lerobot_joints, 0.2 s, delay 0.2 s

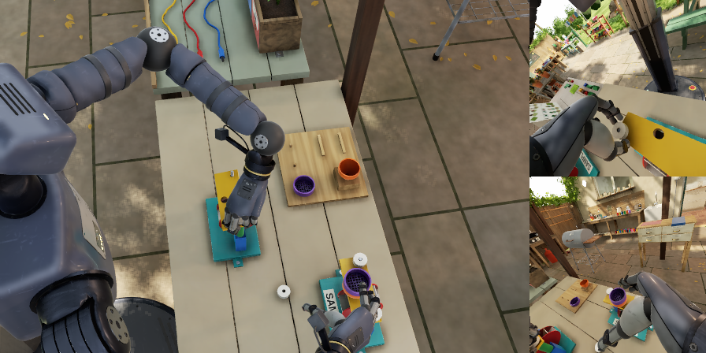R joints 16 80 -28 116 -84 27 -140, 500 -262 303, 7 76 -64, 100 -9 0, 96, tips 15 -12 123, 21 106 124, 4 106 125, -13 107 122, -28 104 102. L joints 77 26 -96 89 116 -72 -86, 422 35 178, 0 1 -100, 77 63 1, 35, tips 15 -21 124, 23 -72 125, 6 -71 125, -10 -40 63, -22 -40 57. Torso joints 792. Base. Camera 189 -553 1403, 23 46 -86, 91 -41 2
{"right_j1.pos": 16.3, "right_j2.pos": 80.1, "right_j3.pos": -27.9, "right_j4.pos": 115.7, "right_j5.pos": -83.7, "right_j6.pos": 26.6, "right_j7.pos": -140.0, "right_grip.pos": 100, "right_thumb_x.pos": 15.0, "right_thumb_y.pos": -12.1, "right_thumb_z.pos": 123.1, "right_index_x.pos": 21.1, "right_index_y.pos": 105.7, "right_index_z.pos": 124.2, "right_middle_x.pos": 4.0, "right_middle_y.pos": 106.3, "right_middle_z.pos": 125.3, "right_ring_x.pos": -12.5, "right_ring_y.pos": 106.7, "right_ring_z.pos": 121.6, "right_little_x.pos": -28.1, "right_little_y.pos": 104.4, "right_little_z.pos": 102.2, "left_j1.pos": 76.9, "left_j2.pos": 26.4, "left_j3.pos": -96.1, "left_j4.pos": 89.5, "left_j5.pos": 115.6, "left_j6.pos": -72.3, "left_j7.pos": -85.5, "left_grip.pos": 37, "left_thumb_x.pos": 15.3, "left_thumb_y.pos": -21.3, "left_thumb_z.pos": 124.4, "left_index_x.pos": 23.4, "left_index_y.pos": -72.0, "left_index_z.pos": 125.0, "left_middle_x.pos": 6.3, "left_middle_y.pos": -71.4, "left_middle_z.pos": 124.8, "left_ring_x.pos": -9.9, "left_ring_y.pos": -39.9, "left_ring_z.pos": 63.3, "left_little_x.pos": -21.7, "left_little_y.pos": -39.9, "left_little_z.pos": 57.0, "t1.pos": 791.9, "forward.pos": 0.0, "left.pos": 0.0, "turn_left.pos": 0.0}

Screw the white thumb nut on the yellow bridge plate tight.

{"right_j1.pos": 16.2, "right_j2.pos": 80.1, "right_j3.pos": -28.0, "right_j4.pos": 115.5, "right_j5.pos": -83.6, "right_j6.pos": 26.6, "right_j7.pos": -140.2, "right_grip.pos": 100, "right_thumb_x.pos": 14.9, "right_thumb_y.pos": -12.0, "right_thumb_z.pos": 123.1, "right_index_x.pos": 21.1, "right_index_y.pos": 105.6, "right_index_z.pos": 124.3, "right_middle_x.pos": 3.9, "right_middle_y.pos": 106.3, "right_middle_z.pos": 125.3, "right_ring_x.pos": -12.6, "right_ring_y.pos": 106.7, "right_ring_z.pos": 121.6, "right_little_x.pos": -28.2, "right_little_y.pos": 104.3, "right_little_z.pos": 102.2, "left_j1.pos": 80.2, "left_j2.pos": 38.0, "left_j3.pos": -103.2, "left_j4.pos": 107.5, "left_j5.pos": 96.6, "left_j6.pos": -41.5, "left_j7.pos": -33.9, "left_grip.pos": 37, "left_thumb_x.pos": 15.1, "left_thumb_y.pos": -21.1, "left_thumb_z.pos": 124.4, "left_index_x.pos": 23.4, "left_index_y.pos": -72.0, "left_index_z.pos": 125.0, "left_middle_x.pos": 6.2, "left_middle_y.pos": -71.5, "left_middle_z.pos": 124.8, "left_ring_x.pos": -9.9, "left_ring_y.pos": -39.8, "left_ring_z.pos": 66.4, "left_little_x.pos": -21.6, "left_little_y.pos": -39.8, "left_little_z.pos": 58.3, "t1.pos": 792.4, "forward.pos": 0.2, "left.pos": 0.0, "turn_left.pos": 0.0}
